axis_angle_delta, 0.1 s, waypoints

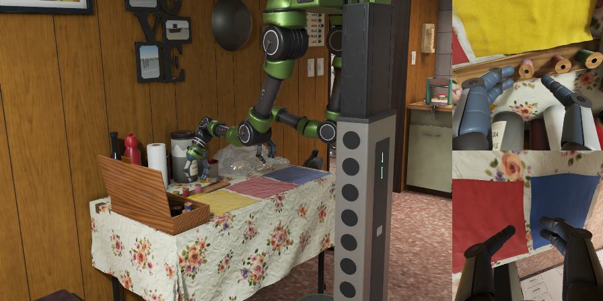R 466 -210 118, -2 -31 -95, -7 -95 31, 39, tips 0 -29 145, 12 27 147, -12 27 147. L 608 132 77, 0 1 -100, 34 94 1, 44, tips 0 31 145, 12 -30 147, -12 -31 147. Base. Camera -782 1545 647, 64 -74 -22, -76 -65 -3

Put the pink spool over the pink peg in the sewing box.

right position: 0.0 0.0 0.0; rotation: -0.19 -0.42 0.89 0.8; gripper: 4.0; thumb: 0.0 0.0 0.0; index: 0.0 0.0 0.0; middle: 0.0 0.0 0.0
left position: 0.1 0.0 -2.2; rotation: -0.50 -0.86 -0.11 0.3; gripper: 4.5; thumb: 0.0 -0.1 0.0; index: 0.0 0.0 0.0; middle: 0.0 0.0 0.0
